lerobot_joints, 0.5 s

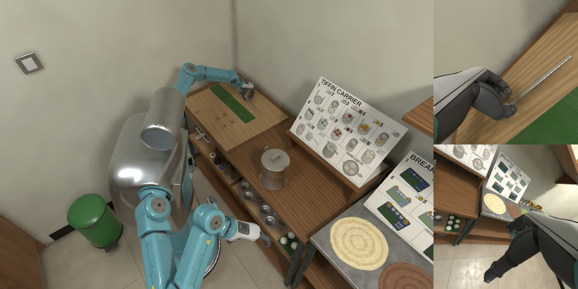R joints 63 74 -15 140 80 -102 53, 401 -313 1052, 0 0 -100, 100 0 0, 96, tips 15 -12 123, 21 106 124, 4 106 125. L joints 89 87 -107 66 86 -27 20, 437 719 789, -3 4 -100, -84 -54 0, 24, tips 15 -27 124, 24 -67 125, 6 -66 125. Torso joints 227. Base. Camera 389 -669 1947, -9 65 -75, 100 4 -9
{"right_j1.pos": 63.0, "right_j2.pos": 74.1, "right_j3.pos": -14.6, "right_j4.pos": 139.9, "right_j5.pos": 80.2, "right_j6.pos": -102.1, "right_j7.pos": 52.9, "right_grip.pos": 100, "right_thumb_x.pos": 15.0, "right_thumb_y.pos": -12.0, "right_thumb_z.pos": 123.1, "right_index_x.pos": 21.2, "right_index_y.pos": 105.7, "right_index_z.pos": 124.2, "right_middle_x.pos": 4.0, "right_middle_y.pos": 106.3, "right_middle_z.pos": 125.3, "left_j1.pos": 89.1, "left_j2.pos": 87.4, "left_j3.pos": -107.4, "left_j4.pos": 66.4, "left_j5.pos": 86.3, "left_j6.pos": -27.5, "left_j7.pos": 19.8, "left_grip.pos": 26, "left_thumb_x.pos": 14.9, "left_thumb_y.pos": -27.1, "left_thumb_z.pos": 124.1, "left_index_x.pos": 24.0, "left_index_y.pos": -66.9, "left_index_z.pos": 125.1, "left_middle_x.pos": 5.9, "left_middle_y.pos": -66.2, "left_middle_z.pos": 125.0, "t1.pos": 227.5, "forward.pos": 0.0, "left.pos": 0.0, "turn_left.pos": 0.0}

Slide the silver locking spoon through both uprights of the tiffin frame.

{"right_j1.pos": 63.1, "right_j2.pos": 74.0, "right_j3.pos": -14.7, "right_j4.pos": 139.9, "right_j5.pos": 80.2, "right_j6.pos": -102.2, "right_j7.pos": 52.9, "right_grip.pos": 100, "right_thumb_x.pos": 15.0, "right_thumb_y.pos": -12.0, "right_thumb_z.pos": 123.1, "right_index_x.pos": 21.2, "right_index_y.pos": 105.6, "right_index_z.pos": 124.3, "right_middle_x.pos": 4.0, "right_middle_y.pos": 106.3, "right_middle_z.pos": 125.3, "left_j1.pos": 86.5, "left_j2.pos": 85.6, "left_j3.pos": -108.6, "left_j4.pos": 64.2, "left_j5.pos": 88.8, "left_j6.pos": -24.2, "left_j7.pos": 19.2, "left_grip.pos": 25, "left_thumb_x.pos": 15.2, "left_thumb_y.pos": -27.1, "left_thumb_z.pos": 123.8, "left_index_x.pos": 23.9, "left_index_y.pos": -66.7, "left_index_z.pos": 125.0, "left_middle_x.pos": 5.9, "left_middle_y.pos": -66.3, "left_middle_z.pos": 124.9, "t1.pos": 227.4, "forward.pos": 0.1, "left.pos": 0.2, "turn_left.pos": 0.0}
